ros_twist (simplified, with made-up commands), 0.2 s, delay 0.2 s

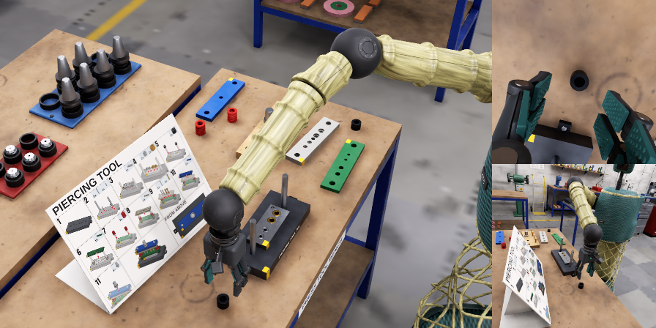R 802 294 96, -1 0 -100, 92 -38 -1, 62. Base. Camera 651 1275 1387, 8 -73 -68, -99 -10 0

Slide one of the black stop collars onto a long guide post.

twist: {linear: {x: 0.011, y: 0.007, z: -0.062}, angular: {x: 0.00, y: 0.00, z: 0.00}}
gripper: {position: 0.062}
cmd_vel: {linear: {x: 0.000, y: 0.000}, angular: {z: 0.00}}
